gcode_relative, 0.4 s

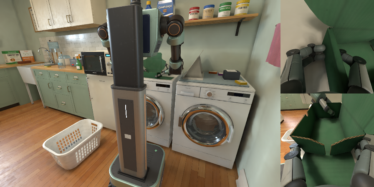R 595 -34 884, 19 90 -40, 98 -19 3, 126, tips 0 -77 144, 12 81 142, -12 77 145. L 678 153 873, 63 -46 -62, -43 -88 22, 7, tips 0 12 128, 12 -12 129, -12 -12 128. Base. Camera -799 -339 1195, 88 34 -35, 35 -94 -3

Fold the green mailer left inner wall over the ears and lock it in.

T1 G91 G1 X0.1 Y-0.3 Z0.0 A0.0 B0.0 C0.0 S123.5
T1 M100 (thumb) 0.0 -3.0 -1.4
T1 M100 (index) 0.0 2.2 -0.5
T1 M100 (middle) 0.0 2.0 0.1
T2 G91 G1 X0.2 Y0.1 Z-3.0 A-0.6 B-1.8 C0.3 S0.0
T2 M100 (thumb) 0.0 1.2 2.5
T2 M100 (middle) 0.0 1.0 -0.7
